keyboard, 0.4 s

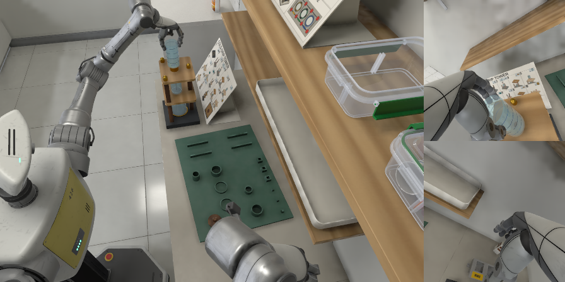R 146 671 174, 0 100 0, 100 0 1, 104, tips 9 -10 133, 25 112 135, 7 113 135, -11 113 131. L -177 754 1148, 0 100 -1, -83 -1 -56, 52, tips 13 -16 134, 26 -84 135, 7 -85 135, -11 -46 60. Base. Camera 1200, 0 78 62, 100 0 0

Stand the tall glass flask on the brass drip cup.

L> thumb 1 19 3 index 1 -10 1 middle 0 -10 2
